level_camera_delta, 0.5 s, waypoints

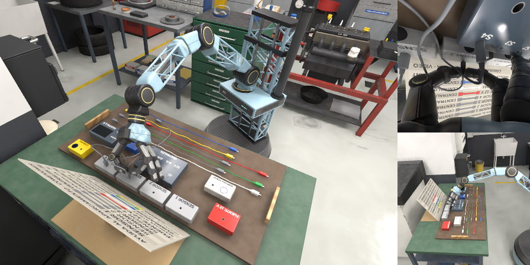R -217 635 457, -9 68 -73, 98 -5 -17, 4, tips 0 -16 158, 30 109 169, 0 12 160, -30 106 171. Base. Camera 704, 3 68 73, 100 -5 0

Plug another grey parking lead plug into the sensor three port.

R500512499501499500496t500516490i500492505m500475483r500489506 B500500500
